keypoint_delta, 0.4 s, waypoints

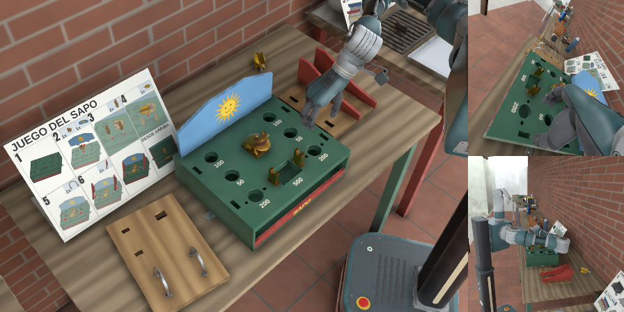R 221 956 923, -1 100 1, -86 0 -50, 62, tips 15 8 125, 24 85 125, 6 85 125, -10 41 66, -21 39 59. Base. Camera 1152, -1 77 64, 100 1 0

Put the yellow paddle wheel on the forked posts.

R476497646502500488500501513t500500500i500500500m500500500r500500499l500500499 B500500500
